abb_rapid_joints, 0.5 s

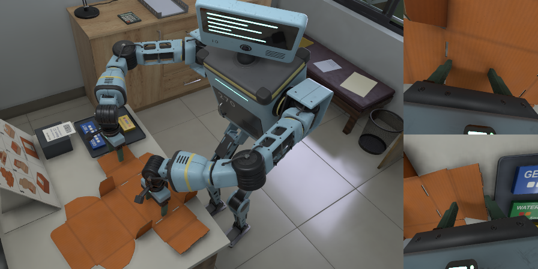R joints 112 41 -99 89 91 -76 48, 549 -226 44, -1 7 -100, -1 -100 -7, 62. L joints 114 12 -108 73 94 -72 61, 560 53 15, 1 0 -100, 1 -100 0, 83. Torso joints 418. Base. Camera 955 610 1081, -52 -48 -71, -73 68 8
T_ROB_R: MoveAbsJ [112.2,40.5,-99.0,88.7,90.8,-76.4,48.3], vmax, fine, tool0;
T_ROB_R: g_MoveTo 61.9;
T_ROB_L: MoveAbsJ [114.2,12.1,-108.2,73.1,94.0,-71.9,60.9], vmax, fine, tool0;
T_ROB_L: g_MoveTo 83.4;
Set_torso [417.9];
Set_base [0.0,0.0,0.0];

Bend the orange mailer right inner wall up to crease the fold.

T_ROB_R: MoveAbsJ [113.6,39.5,-95.5,88.9,94.4,-77.5,48.7], vmax, fine, tool0;
T_ROB_R: g_MoveTo 59.9;
T_ROB_L: MoveAbsJ [112.5,11.3,-109.0,71.4,93.2,-70.5,60.5], vmax, fine, tool0;
T_ROB_L: g_MoveTo 84.0;
Set_torso [416.7];
